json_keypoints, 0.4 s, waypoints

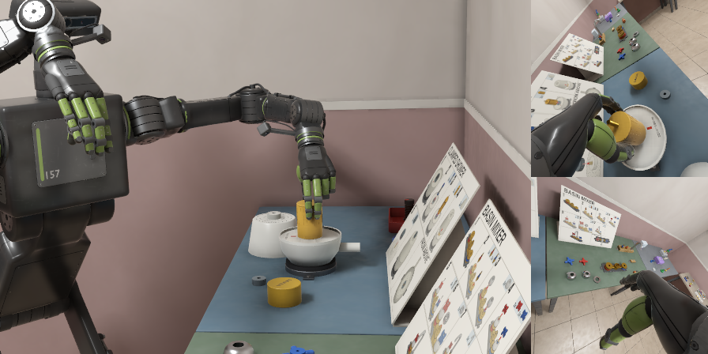R 520 -158 375, 0 0 -100, 100 0 0, 96, tips 15 -12 123, 21 106 124, 4 106 125, -13 107 122, -28 104 102. L 435 400 139, -1 1 -100, -84 54 1, 63, tips 15 -8 124, 24 -86 126, 6 -86 126, -10 -40 66, -22 -39 60. Base. Camera 1690 -722 586, -76 61 -22, 63 78 -4
{"right": {"points": [520.3, -157.7, 495.2, 461.9, -157.8, 375.4, 577.9, -157.8, 375.1], "thumb": [15.0, -12.0, 123.1], "index": [21.1, 105.6, 124.2], "middle": [4.0, 106.3, 125.3], "ring": [-12.5, 106.7, 121.6], "little": [-28.1, 104.4, 102.2]}, "left": {"points": [435.2, 399.2, 259.3, 399.5, 422.6, 139.7, 469.5, 377.8, 138.9], "thumb": [14.9, -7.7, 124.4], "index": [23.8, -85.7, 125.7], "middle": [6.2, -85.8, 125.7], "ring": [-10.0, -40.4, 66.2], "little": [-21.6, -39.2, 59.7]}, "base": [0.0, 0.0, 0.000]}

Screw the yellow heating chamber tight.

{"right": {"points": [520.2, -157.5, 495.1, 462.0, -157.6, 375.2, 578.0, -157.6, 375.0]}, "left": {"points": [434.2, 398.2, 259.7, 392.1, 394.2, 140.0, 474.6, 402.8, 139.4], "thumb": [15.1, -7.5, 124.4], "index": [23.8, -85.3, 125.7], "middle": [6.2, -86.0, 125.7], "ring": [-10.0, -40.3, 65.6], "little": [-21.3, -39.1, 59.0]}, "base": [-0.1, 0.1, 0.001]}
